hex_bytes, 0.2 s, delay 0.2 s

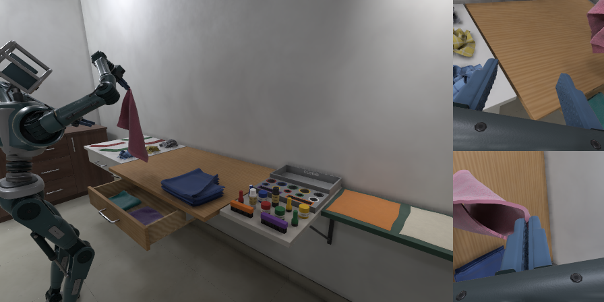R -593 33 1460, 38 73 56, 42 -68 60, 3. L -946 282 1639, 91 36 20, 22 0 -98, 66. Base. Camera 1403, 0 29 96, 100 1 0

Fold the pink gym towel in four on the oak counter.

75B8118958247C0845F57800800800800800800666800800800
